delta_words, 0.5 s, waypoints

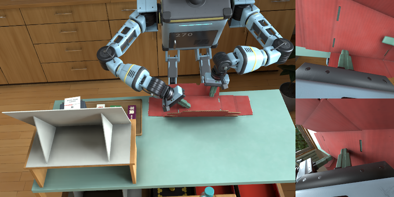R 126 1169 1073, 72 69 3, -69 72 0, 0. L 251 1158 1135, -14 99 0, -99 -14 2, 0. Base. Camera 1184, -4 72 70, 100 6 0

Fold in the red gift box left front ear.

R right 1 down 14 away 4 tipaway 1 tipleft 1 open 1 L left 2 down 2 away 4 tipaway 0 open 1 B500500500
